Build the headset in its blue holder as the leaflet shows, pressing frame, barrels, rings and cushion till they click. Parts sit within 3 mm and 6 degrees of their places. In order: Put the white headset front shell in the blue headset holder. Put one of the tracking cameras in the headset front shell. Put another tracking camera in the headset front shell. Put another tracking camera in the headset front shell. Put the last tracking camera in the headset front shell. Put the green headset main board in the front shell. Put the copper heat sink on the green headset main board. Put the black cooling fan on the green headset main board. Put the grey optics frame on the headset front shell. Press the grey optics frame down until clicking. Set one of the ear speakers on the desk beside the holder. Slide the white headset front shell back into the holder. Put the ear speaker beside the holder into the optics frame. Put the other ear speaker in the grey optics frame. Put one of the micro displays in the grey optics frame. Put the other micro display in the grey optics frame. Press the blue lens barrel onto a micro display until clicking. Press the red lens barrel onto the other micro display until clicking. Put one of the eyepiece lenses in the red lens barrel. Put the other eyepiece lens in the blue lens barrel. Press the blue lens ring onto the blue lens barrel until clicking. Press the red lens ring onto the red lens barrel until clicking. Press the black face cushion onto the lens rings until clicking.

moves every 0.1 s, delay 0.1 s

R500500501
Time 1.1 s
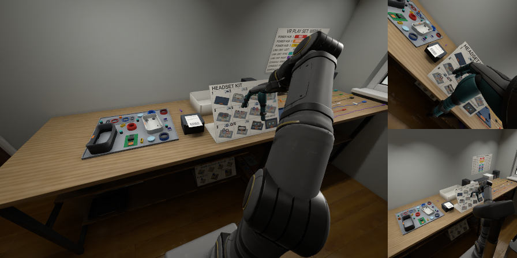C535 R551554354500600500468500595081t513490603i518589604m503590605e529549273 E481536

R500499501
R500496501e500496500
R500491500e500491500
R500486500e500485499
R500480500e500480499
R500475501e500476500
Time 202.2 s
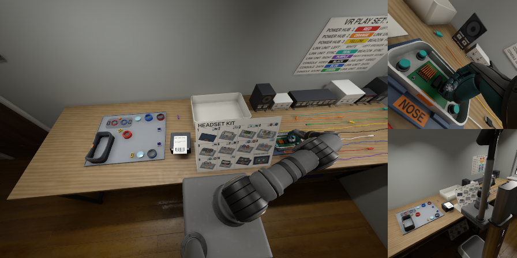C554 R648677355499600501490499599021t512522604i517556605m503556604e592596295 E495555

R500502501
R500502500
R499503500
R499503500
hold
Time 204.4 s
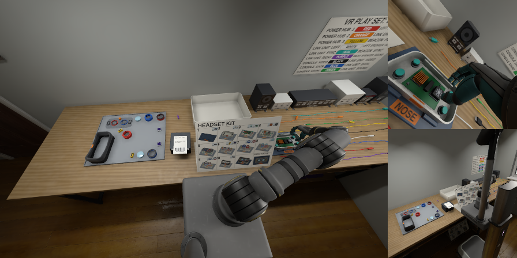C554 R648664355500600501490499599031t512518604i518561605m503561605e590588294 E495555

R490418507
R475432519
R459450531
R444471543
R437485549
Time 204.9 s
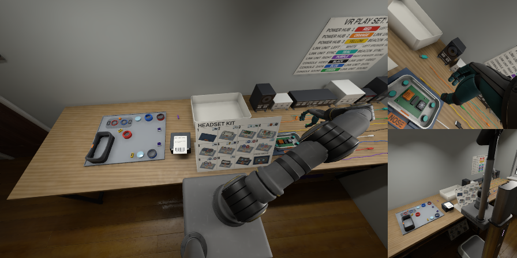C554 R642636359500600501490499599032t513517604i518561605m503561605e582573294 E495555

R433494552
R432497553
R430499552500501500500
R429499549
R426499544
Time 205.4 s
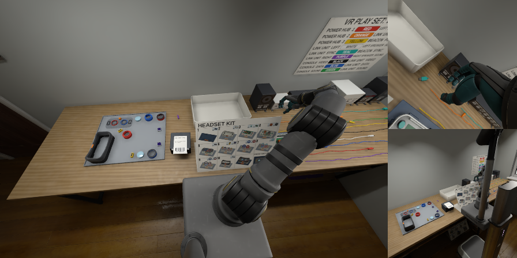C554 R617632379500600500490500599032t513517604i518561605m503561605e570564299 E495555

R423499538
R420500532
R418500528
R417499525
R416499523
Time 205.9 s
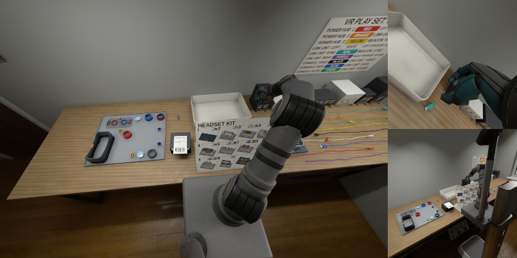C554 R588632394500600500491500600032t513517604i518561605m503561605e558559303 E495555

R416499521
R416499519500501500500
R415500514
R414499508
R414499500
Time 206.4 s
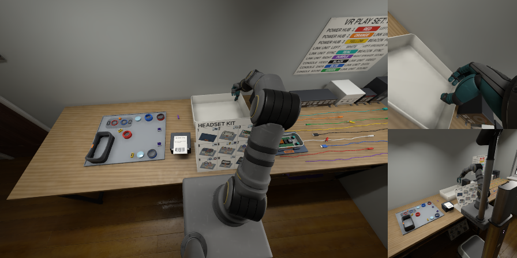C554 R555632402500600500491500600032t513517604i518561605m503561605e544556305 E495555

R414499494
R415500490
R415500489
R415500488
R415500486e455502488
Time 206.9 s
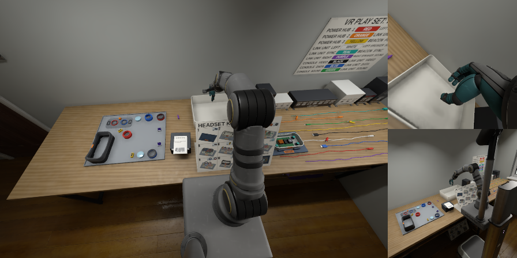C554 R522632401500600500492500600032t513517604i518561605m503561605e528554303 E495555

R416500480
R418501474500501500500
R421502467
R423503462
R425504459
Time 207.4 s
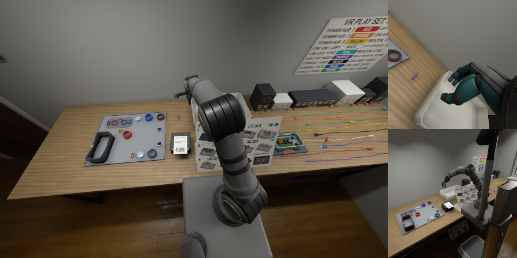C554 R490632393500600500492500600032t513517604i518561605m503561605e512555297 E495555

R426505457
R427508457
R430515458
R442532466
R457552474
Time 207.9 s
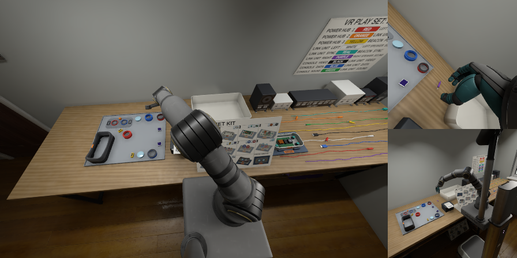C554 R461635378500600500493500600032t513517604i518561605m503561605e498558287 E495555

R475569485
R488574492500500501500
R497557497
R500534499
hold
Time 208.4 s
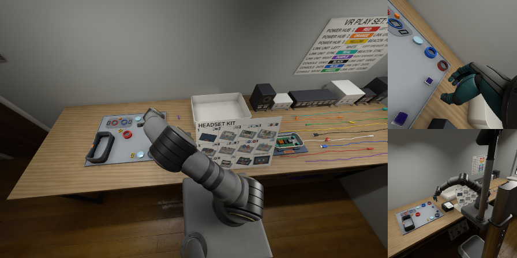C554 R449658371501600500493500600032t513517604i518561605m503561605e486569287 E495555

hold
hold
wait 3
R502499501
hold
hold
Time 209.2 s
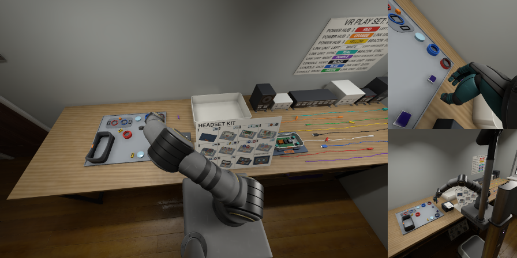C554 R449662371500600500493500600032t513517604i518561605m503561605e485571287 E495555

hold
hold
B501502500
B504510500
B508521500
B513532501
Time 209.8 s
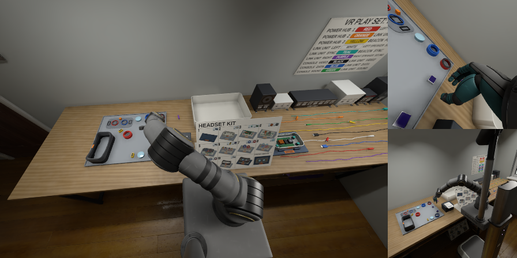C554 R449662371500600500493500600032t513517604i518561605m503561605e484571288 E495555

B517541501
B520549501
B522555500
B524559500
B524561501
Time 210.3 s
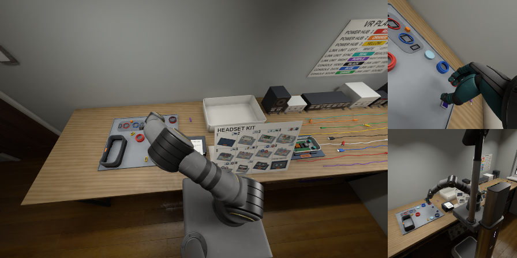C554 R449662371500600500493500600032t513517604i518561605m503561605e485571288 E495555

B524561501
B524559501
B522555501
B519548500
B516540500
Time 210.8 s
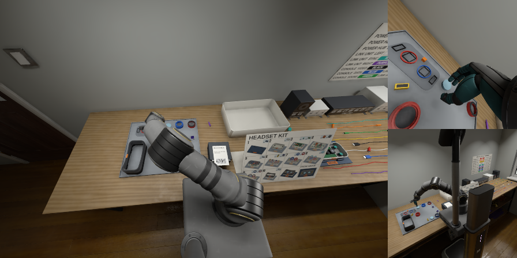C554 R450662371500600500493500600032t513517604i518561605m503561605e486571287 E495555

B512530501
B508520501
hold
hold
hold
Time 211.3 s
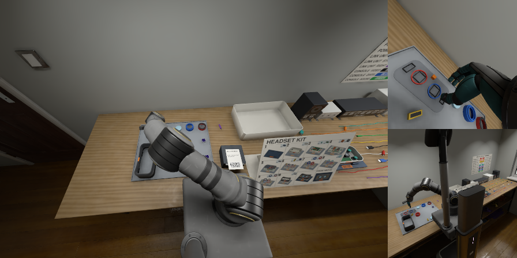C554 R450662371500600500493500600032t513517604i518561605m503561605e486571287 E495555

hold
hold
R489519515t500504500i500496500m500496500
R479536528500501500500i500498500m500499500
R474544534t500502500
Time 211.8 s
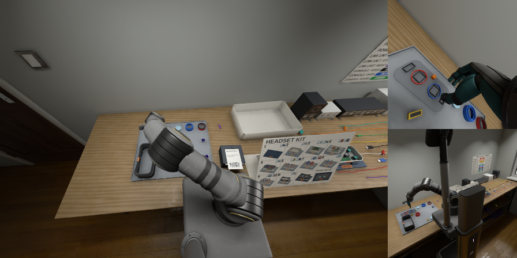C554 R449663372500600500493500600030t513518604i518560605m503560605e485572288 E495555

R477539529t500502500i500498500m500500501
R485527520t500508499i500494499m500497500
R491517512t499500500i500499500m501500500
Rt500506499i500496499m500498499
R498504503t500497500i500502500m500499500
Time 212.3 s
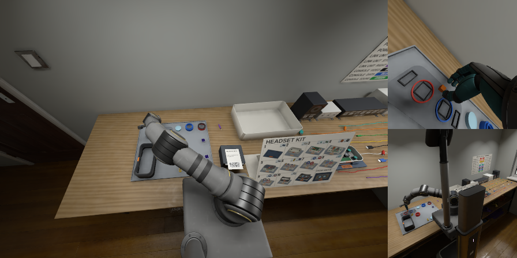C554 R441676382501600500494500600020t513524604i518555605m503558605e481590298 E495555

hold
Rt500497501i500502501
hold
hold
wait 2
R501507500
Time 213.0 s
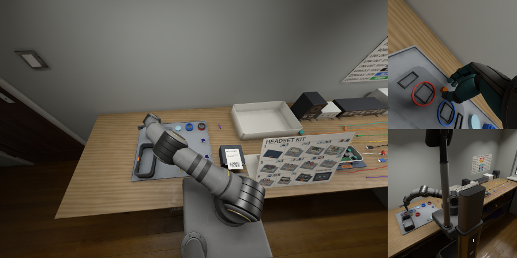C554 R440677383500600500494500600023t513522605i518557606m503557605e481591299 E495555

R502514501
R502515501
hold
hold
hold
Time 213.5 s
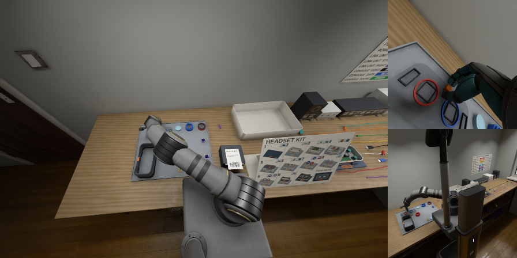C554 R441681383500600500494500600023t513522605i518557606m503557605e480594300 E495555

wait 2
Rt500506500i500494500m500496500
hold
Rt500506500i500494500m500495500
Rt500505500i500494500m500495500
Rt500505500i500494500m500495500
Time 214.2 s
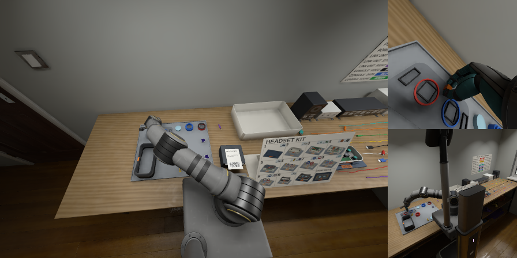C554 R441682383500600500494500600013t513527605i518551606m503553605e480594300 E495555

Rt500500499i500499499m500495500
Rt500503499i500496499m500499500
Rt501510497i500493498m500499499
Rt501517495i499489497m500498498
Rt502519493i499487495m500496497
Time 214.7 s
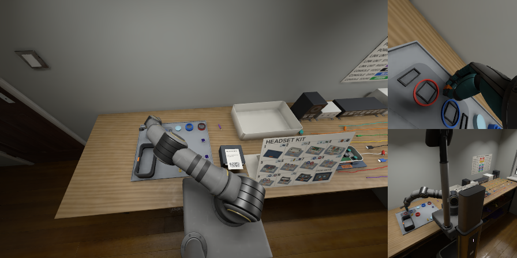C554 R441682383500600500494500600009t513528605i518549606m503549605e480594300 E495555

Rm500495498
hold
hold
R501493500
R501483500
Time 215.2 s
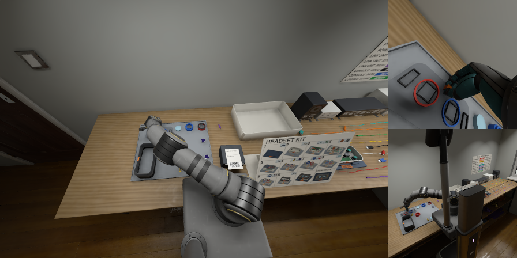C554 R441682383500600500494500600007t513529605i518548606m503549605e480594300 E495555

R503460500
R506438500500502500500
R511422500500506500500
R516415499499510500500
R519413499499513500500
